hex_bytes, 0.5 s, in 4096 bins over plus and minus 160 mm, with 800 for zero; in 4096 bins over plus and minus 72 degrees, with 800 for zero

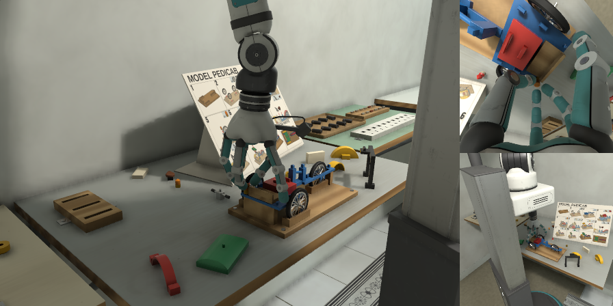R 35 307 747, -7 100 -1, -90 -7 -42, 17, tips 0 -14 145, 89 -29 145, 10 15 146, -10 15 145, -89 -29 145. Base. Camera 388, 0 31 95, 100 0 0

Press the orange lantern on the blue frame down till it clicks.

7FB805777800800800E378007EC80D91C79D7488008008007F77F780B7117B676A800800800
